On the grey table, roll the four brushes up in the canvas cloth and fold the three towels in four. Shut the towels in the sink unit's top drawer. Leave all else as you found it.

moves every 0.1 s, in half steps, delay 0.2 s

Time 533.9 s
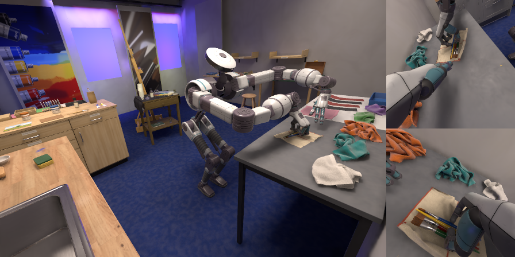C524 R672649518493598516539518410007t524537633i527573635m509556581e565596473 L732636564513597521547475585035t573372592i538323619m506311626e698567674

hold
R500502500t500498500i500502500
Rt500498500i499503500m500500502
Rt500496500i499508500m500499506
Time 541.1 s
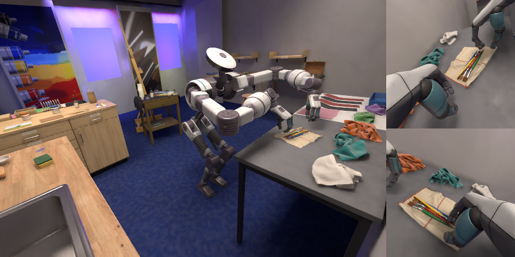C524 R648637521511599510550503413026t522535654i530582655m506581655e542593462 L708634551495599509506491599027t522467653i529420654m506419655e695568682

R496504506496496502500t499500500 L455502481494484504500t500493498i500503499m500502499
R494506506494496502500t500501500 L453504481492484503500t500499500i501500500m500499500
R494504506494496500500 L453506483492484503500t500499500i500501500m500501500
R496504506496496500500 L455508483492486501500t500495500i500503500m500502500
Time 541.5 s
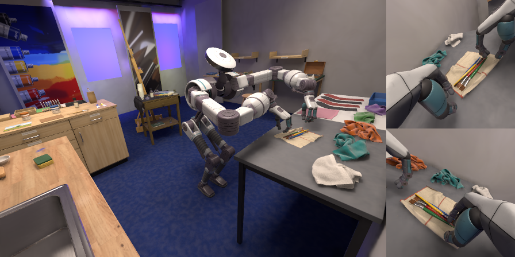C524 R647638522511599506553499415024t521536653i530580655m506580655e543592462 L697634546491600503493496600018t522461652i530423654m506422654e695568683

R496502504496496500500 L453510483492486501500t500502501i500499501m500500501
R496504504496496500500 L453512483492486503500t500502501
R496504506494496502500e504490500 L453514485492486503500m500498500e498498498
R496506506494496502500 L453514485492486501500i500499500
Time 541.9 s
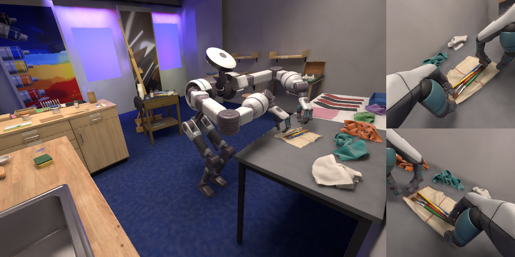C524 R646639523511599503555497416023t521536653i530580655m506580655e543592462 L689636542490599497483501599018t522461653i530423655m506422655e695569683

R496504506496496500500 L455512487492488501500
R494504504496498500500 L459512487494490502500
R496502504496498500500 L467510488496492502500
R498502504 L476508492496494502500
